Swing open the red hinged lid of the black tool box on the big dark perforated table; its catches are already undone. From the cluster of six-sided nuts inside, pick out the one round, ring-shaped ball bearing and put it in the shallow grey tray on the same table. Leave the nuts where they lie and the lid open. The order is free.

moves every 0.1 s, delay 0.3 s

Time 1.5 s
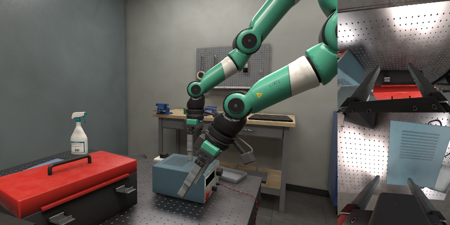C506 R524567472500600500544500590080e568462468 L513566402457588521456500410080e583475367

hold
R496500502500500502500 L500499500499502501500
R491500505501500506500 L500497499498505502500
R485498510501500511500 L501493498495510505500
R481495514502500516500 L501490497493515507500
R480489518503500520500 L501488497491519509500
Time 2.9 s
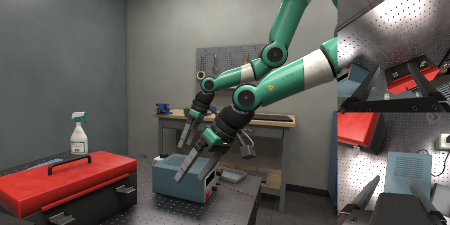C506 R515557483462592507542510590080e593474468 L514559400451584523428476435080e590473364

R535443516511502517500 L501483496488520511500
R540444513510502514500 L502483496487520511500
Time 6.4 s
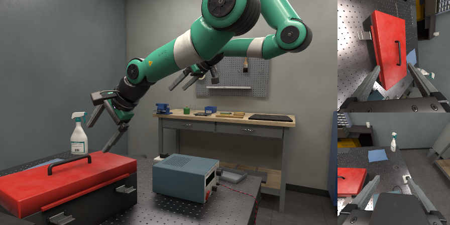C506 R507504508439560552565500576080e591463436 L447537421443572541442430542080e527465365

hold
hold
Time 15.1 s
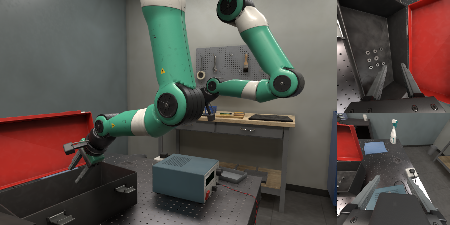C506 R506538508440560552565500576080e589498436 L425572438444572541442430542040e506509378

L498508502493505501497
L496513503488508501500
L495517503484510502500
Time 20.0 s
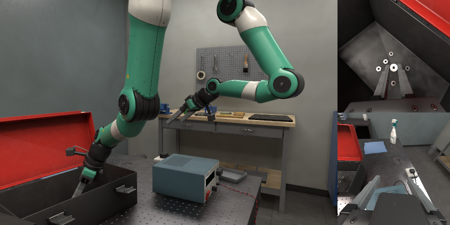C506 R506539508440560552565500576080e589498436 L420596441451587503482487598021e484511398

L528439498519514506500
L539445502518514506500
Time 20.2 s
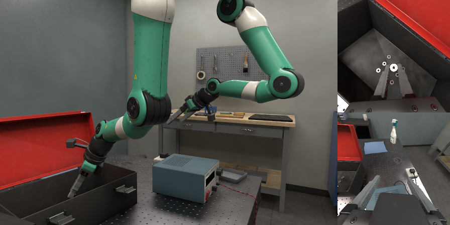C506 R506539508440560552565500576080e589498436 L421586440447583514489477597021e491512389

L549453507517516505500
L555460512514518503500
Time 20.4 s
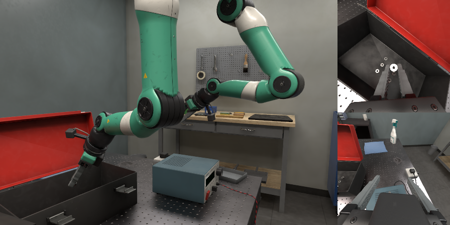C506 R506539508440560552565500576080e589498436 L423576440445580526497467594021e498511382

L556471519510520502500
L555481524506522501500
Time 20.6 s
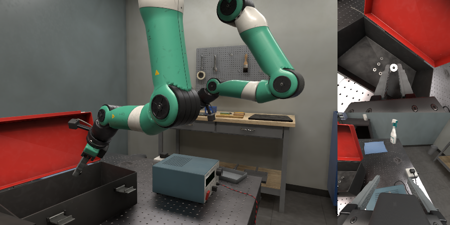C506 R506539508440560552565500576080e589498436 L428567440445575538505458590021e506509376

R500500500 L551490527503522500500
L546496527501521499500
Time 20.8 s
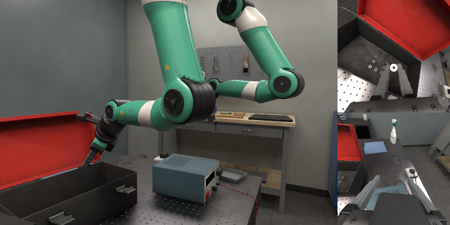C506 R506539508440560552565500576080e589498436 L436561441447570548514451586021e512506369

L538499523500518499500
L529500517500514499500
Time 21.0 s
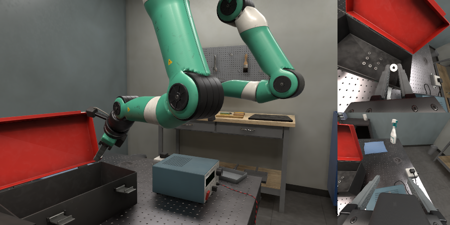C506 R506539508440560552565500576080e589498436 L445557444452567556523448582021e513504363

L518500511
hold
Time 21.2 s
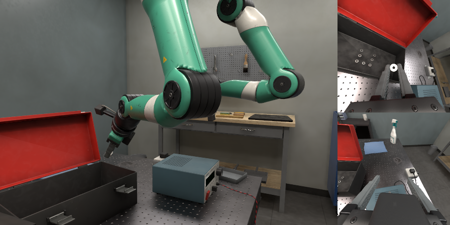C506 R506539508440560552565500576080e589498436 L452556448459567562532447578021e510503360

hold
hold
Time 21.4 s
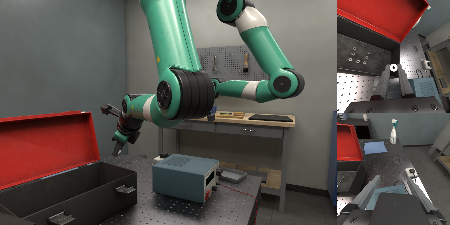C506 R506539508440560552565500576080e589498436 L457556452465567565539447575021e508503359

hold
hold
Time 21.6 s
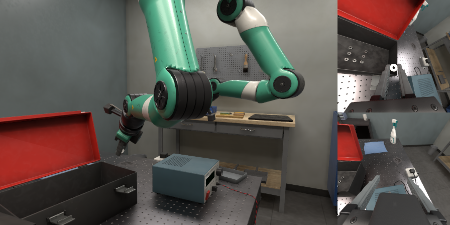C506 R506539508440560552565500576080e589498436 L459556453467567566541447574021e507503358

B499495497
B497486492
B495476485
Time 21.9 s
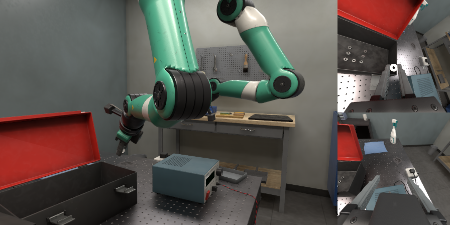C506 R506539508440560552565500576080e589498436 L459556453468567567541447574021e507503358

B492467479
B490458473
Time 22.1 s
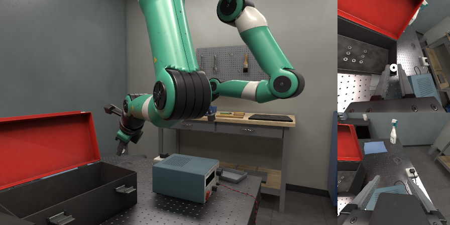C506 R506539508440560552566500575080e590498437 L460556453468567567542447574021e507503359

B488450468
B487443464
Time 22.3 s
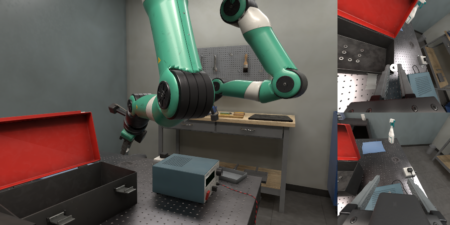C506 R511539512441560553567500574080e593498438 L464556457469567567543447573021e509503362

B485437460
B484433457
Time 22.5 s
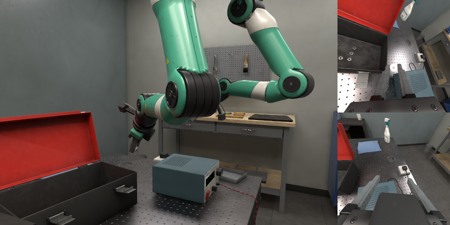C506 R521539517443560556570500572080e600498440 L472556464472567568546447571021e513503367

B483430455
B483429455
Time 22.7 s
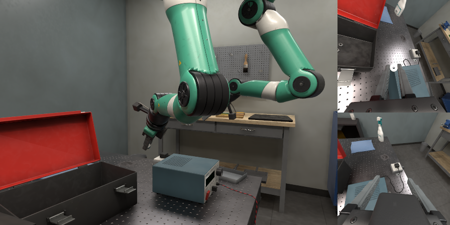C506 R539539526446560559574500567080e616498445 L486556476476567570550447568021e524503379

B482429455
B483431455
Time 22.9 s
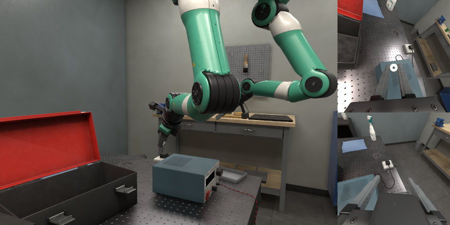C506 R552539531449560562577500564080e623498446 L497556485479567571553447566021e528503383

B484434457
B485438460
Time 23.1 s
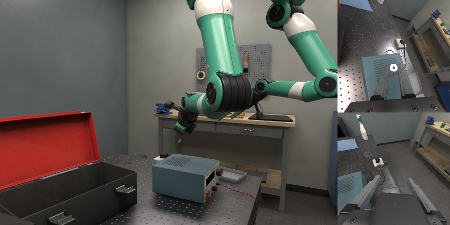C506 R571539538453560565581500559080e636498449 L513556495484567572557447562021e537503392

B486443464
B488450468
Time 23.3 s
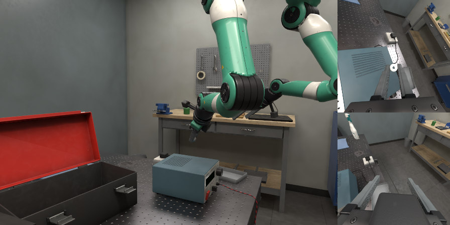C506 R590539543458560568585500553080e649498450 L530556504489567573561447559021e547503400

B490458473
B493466478
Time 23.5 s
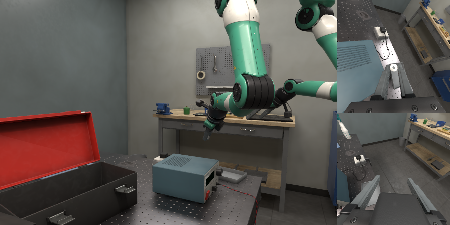C506 R608539547462560570588500548080e661498451 L545556512493567574564447555021e556503406

B495476485
B497486491
